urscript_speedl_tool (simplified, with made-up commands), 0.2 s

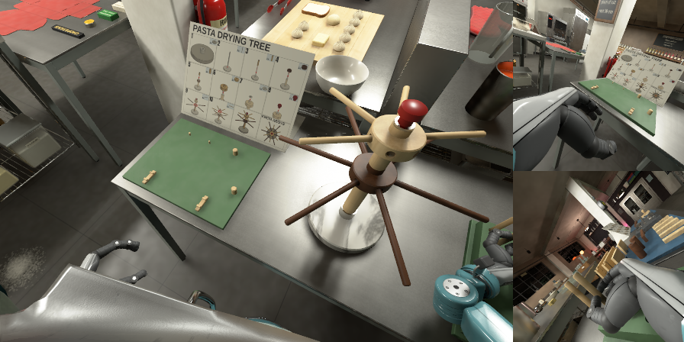R 566 530 214, 44 0 90, 90 0 -44, 1, tips 18 34 106, 19 56 107, 7 44 71. L -270 573 168, 76 50 42, 49 -1 -87, 54, tips 15 -12 124, 21 -81 125, 4 -81 125. Base. Camera 635, 0 81 59, 100 0 0

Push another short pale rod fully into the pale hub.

right: speedl(in_tool([0.075, 0.000, 0.000, 0.00, 0.00, 0.00]), a=5)
right: rq_move(255)
right: set_thumb([0.000, 0.000, 0.000])
right: set_index([0.000, 0.000, 0.000])
right: set_middle([0.000, 0.001, -0.011])
left: speedl(in_tool([0.000, 0.000, 0.000, 0.00, 0.00, 0.00]), a=5)
left: rq_move(112)
left: set_thumb([0.000, 0.000, 0.000])
left: set_index([0.000, 0.000, 0.000])
left: set_middle([0.000, 0.000, 0.000])
set_base([0.000, 0.000, 0.00])
